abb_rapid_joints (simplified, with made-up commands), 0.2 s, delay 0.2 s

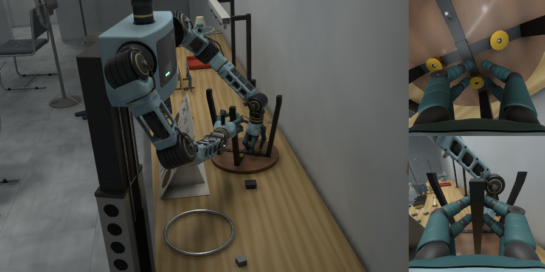R joints 24 1 -90 70 27 19 89, 273 281 251, 16 99 0, 99 -16 0, 15, tips 19 -15 130, 19 16 130, -19 16 130, -19 -15 130. L joints 19 59 -61 76 -118 54 78, 338 426 46, -8 4 -100, 51 86 -1, 12, tips 19 15 130, 19 -13 129, -19 -19 131, -19 19 131. Torso joints 918. Base. Camera 531 -1342 1025, -20 87 -46, 98 20 -5
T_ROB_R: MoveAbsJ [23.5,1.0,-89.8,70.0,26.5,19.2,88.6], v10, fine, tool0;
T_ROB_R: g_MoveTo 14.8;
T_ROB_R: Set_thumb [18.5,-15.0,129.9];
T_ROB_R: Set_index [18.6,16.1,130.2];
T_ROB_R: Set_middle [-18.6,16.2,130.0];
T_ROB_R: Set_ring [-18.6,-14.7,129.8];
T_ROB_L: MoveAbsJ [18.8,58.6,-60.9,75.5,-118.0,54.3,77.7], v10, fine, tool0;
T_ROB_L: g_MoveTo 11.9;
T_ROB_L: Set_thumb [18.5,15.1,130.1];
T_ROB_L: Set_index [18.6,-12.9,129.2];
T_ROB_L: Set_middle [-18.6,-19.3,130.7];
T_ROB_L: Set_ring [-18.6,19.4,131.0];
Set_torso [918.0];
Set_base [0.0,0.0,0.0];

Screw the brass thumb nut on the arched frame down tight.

T_ROB_R: MoveAbsJ [23.4,1.1,-89.8,70.2,26.5,19.2,88.4], v10, fine, tool0;
T_ROB_R: g_MoveTo 0.2;
T_ROB_R: Set_thumb [18.5,-7.7,127.6];
T_ROB_R: Set_index [18.6,-0.8,123.3];
T_ROB_R: Set_middle [-18.6,-0.6,122.9];
T_ROB_R: Set_ring [-18.6,0.9,123.0];
T_ROB_L: MoveAbsJ [19.8,58.7,-62.5,75.7,-119.8,53.6,63.6], v40, fine, tool0;
T_ROB_L: g_MoveTo 22.7;
T_ROB_L: Set_thumb [18.5,19.7,131.3];
T_ROB_L: Set_index [18.6,-19.2,130.6];
T_ROB_L: Set_middle [-18.6,-19.4,131.7];
T_ROB_L: Set_ring [-18.6,20.5,131.0];
Set_base [0.0,0.1,0.0];
